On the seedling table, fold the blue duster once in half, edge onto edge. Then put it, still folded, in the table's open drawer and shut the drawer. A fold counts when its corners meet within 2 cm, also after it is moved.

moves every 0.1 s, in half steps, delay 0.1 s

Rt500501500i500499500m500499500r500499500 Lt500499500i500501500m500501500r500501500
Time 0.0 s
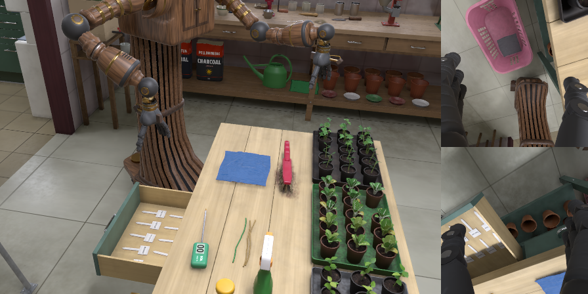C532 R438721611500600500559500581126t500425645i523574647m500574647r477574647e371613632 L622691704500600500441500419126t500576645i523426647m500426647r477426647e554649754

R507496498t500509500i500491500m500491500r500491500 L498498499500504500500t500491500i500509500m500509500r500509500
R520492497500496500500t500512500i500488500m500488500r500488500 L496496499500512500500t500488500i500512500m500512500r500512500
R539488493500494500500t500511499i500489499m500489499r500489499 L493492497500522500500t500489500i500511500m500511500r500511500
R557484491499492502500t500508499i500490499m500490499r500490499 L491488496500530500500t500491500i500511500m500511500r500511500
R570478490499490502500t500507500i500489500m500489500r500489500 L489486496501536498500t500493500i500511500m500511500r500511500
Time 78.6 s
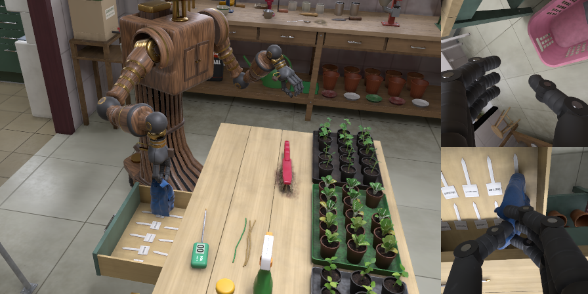C532 R451734561500600497519503598000t500490644i523496644m500508648r477500645e394694625 L603723738549580464449559563037t500528645i523474646m500474646r477474647e538737807

R493534457487500501500
R491536456486500503500
R491538456486500503500
R491540456486500503500
R490542458486500503500
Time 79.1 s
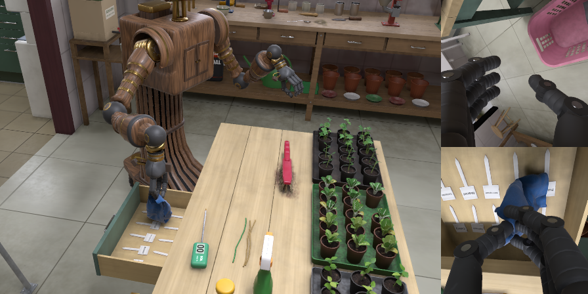C532 R448745549497599485519515597000t500490644i523496644m500508648r477500645e400700626 L603723738549580464449559563037t500528645i523474646m500474646r477474647e538737807

R490540458486500503500
R492540459487500501500
R492540459487500501500
R492540459486500503500
R493540457486500503500
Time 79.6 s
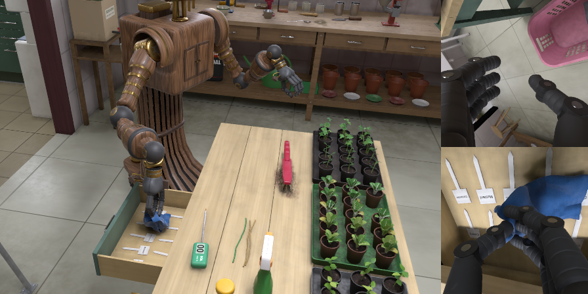C532 R446756536495596473518527595000t500490644i523496644m500508648r477500645e407705627 L603723738549580464449559563037t500528645i523474646m500474646r477474647e538737807

R490542458486500503500
R490540458486500503500
R490540458486500503500
R493540457484500503500
R494536459487500501500
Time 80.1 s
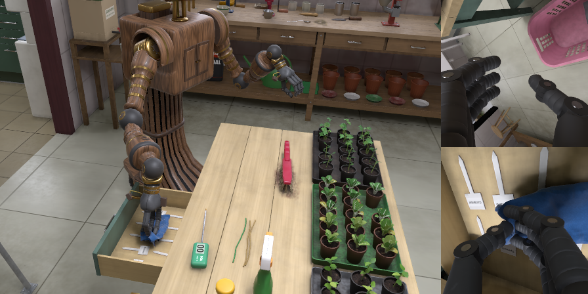C532 R443768524492592461517539590000t500490644i523496644m500508648r477500645e416707626 L603723738549580464449559563037t500528645i523474646m500474646r477474647e538737807

R492532465489500502500
R495524474490502503500
R496516483493502502500
R498508493
R501502498
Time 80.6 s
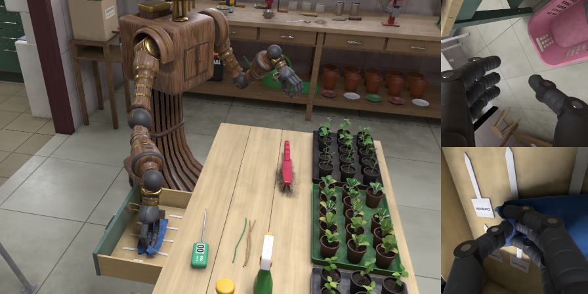C532 R442774518491589455517546587000t500490644i523496644m500508648r477500645e424706625 L603723738549580464449559563037t500528645i523474646m500474646r477474647e538737807

hold
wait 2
Rt500503498i500506501m500496497r500505500
Rt500494500i500517503m500506499r500514502
Rt500488500i500517501m500513498r500518501
Rt500487501i500518501m500514499r500517501
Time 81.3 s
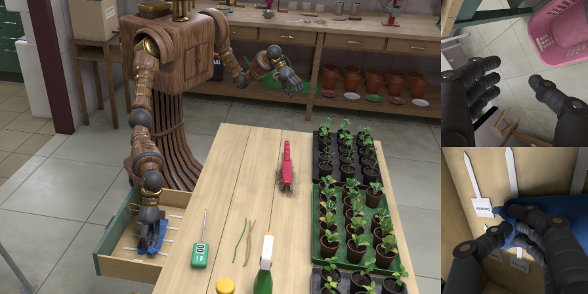C532 R442774518491589455517546587004t500488644i523506646m500510647r477507646e424705625 L603723738549580464449559563037t500528645i523474646m500474646r477474647e538737807

Rt500491501i500513501m500509500
Ri500508501
hold
hold
Rm500502500
Ri500502500
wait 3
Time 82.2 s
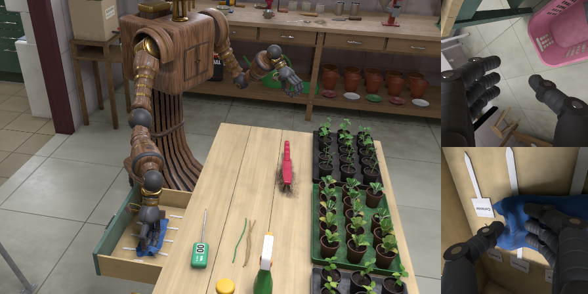C532 R442774518491589455517546587026t500477645i523521646m500521646r477521646e424705625 L603723738549580464449559563037t500528645i523474646m500474646r477474647e538737807

R500492500e497494501 L500492500e501494498
R500478500e497482501 L500478500e501480498
R498464499e497468501 L500464500e501466498
R497454501m500499500e496462500 L499454502e505458498
R499450502i500499500e493462502 L499450502e505458498
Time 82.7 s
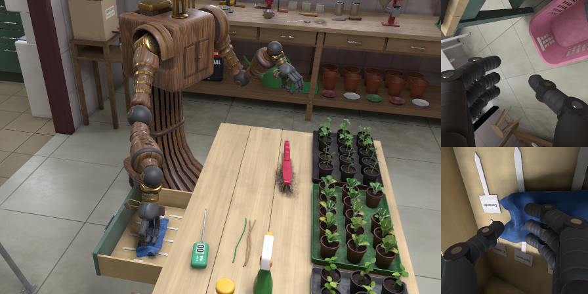C532 R442766518491589455517546587027t500477645i523521646m500522646r477521646e423699625 L603716738549580464449559563037t500528645i523474646m500474646r477474647e539730806

R500456500e497462501 L500456500e503460499
R501462498e500462500 L500462500e500462500
R502464501e502462501 L500466500e497464501
R502460501e500462500 L500460500e498460499
R500460500e500460500 L500460500e498460499
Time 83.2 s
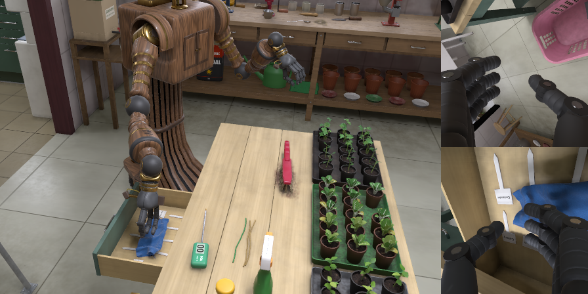C532 R442755518491589455517546587026t500477645i523521646m500521646r477521646e423689625 L603704738549580464449559563037t500528645i523474646m500474646r477474647e539719806

R500460500e500460500 L500460500e500460500
R500460500e500462500 L499460502e500460500
R500462500e500462500 L499462502e497462501
R500466500e502462501 L500466500e495464502
R500476500e506462500 L498476499e490466503
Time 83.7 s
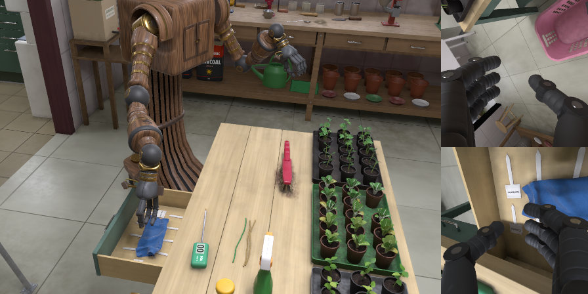C532 R442744517491589455517546587026t500477645i523521646m500521646r477521646e423678625 L603694738549580464449559563037t500528645i523474646m500474646r477474647e539709806

R499488502e504478500 L498488499e492482503
R499498502 L500498500
hold
hold
hold
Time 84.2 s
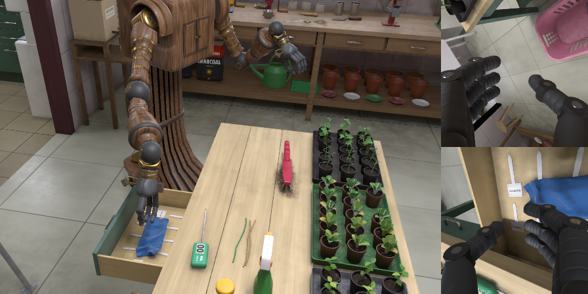C532 R442743518491589455517546587026t500477645i523521646m500521646r477521646e424675625 L603693737549580464449559563037t500528645i523474646m500474646r477474647e538707807

R490496509504498500500
R481496521509498499500
R473496531513500499500
R469496537516500497500
R473496531514500497500
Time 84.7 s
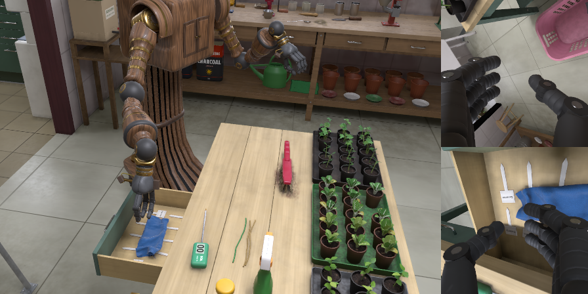C532 R437743524492593463517537591026t500477645i523521646m500521646r477521646e415676626 L603692737549580464449559563037t500528645i523474646m500474646r477474647e538706807

R481498521511500498500
R491498512
hold
hold
hold
R506492496493496502500
